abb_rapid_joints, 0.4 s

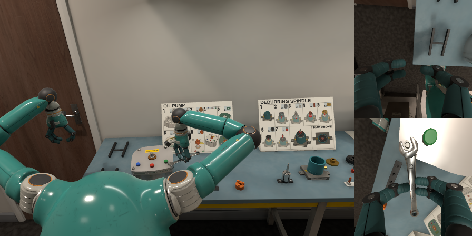R joints 104 79 -63 120 102 -95 36, 434 -222 137, 2 -2 -100, 86 50 0, 7, tips 0 -14 130, 12 11 131, -12 11 131. L joints 104 92 -48 106 -70 110 -44, 439 335 251, 1 -1 -100, 0 -100 1, 26, tips 0 22 129, 12 -21 130, -12 -21 131. Torso joints 405. Base. Camera -464 -270 828, 89 6 -46, 4 -100 -6
T_ROB_R: MoveAbsJ [103.9,79.0,-62.6,120.1,101.6,-95.0,36.2], vmax, fine, tool0;
T_ROB_R: g_MoveTo 7.4;
T_ROB_R: Set_thumb [0.0,-13.5,129.8];
T_ROB_R: Set_index [11.5,11.0,131.5];
T_ROB_R: Set_middle [-11.5,10.9,131.4];
T_ROB_L: MoveAbsJ [103.6,91.6,-48.4,105.9,-69.6,110.5,-44.5], vmax, fine, tool0;
T_ROB_L: g_MoveTo 26.1;
T_ROB_L: Set_thumb [0.0,22.2,129.1];
T_ROB_L: Set_index [11.5,-20.9,130.4];
T_ROB_L: Set_middle [-11.5,-21.1,130.5];
Set_torso [404.9];
Set_base [0.0,0.0,0.0];

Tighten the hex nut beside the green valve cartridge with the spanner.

T_ROB_R: MoveAbsJ [103.6,81.6,-62.3,123.4,102.8,-94.6,51.3], vmax, fine, tool0;
T_ROB_R: g_MoveTo 0.0;
T_ROB_R: Set_thumb [0.0,-5.5,124.8];
T_ROB_R: Set_index [11.5,3.9,127.6];
T_ROB_R: Set_middle [-11.5,3.5,127.0];
T_ROB_L: Set_thumb [0.0,22.2,129.0];
T_ROB_L: Set_index [11.5,-20.2,130.7];
T_ROB_L: Set_middle [-11.5,-21.2,130.5];
Set_base [-0.1,0.0,0.0];
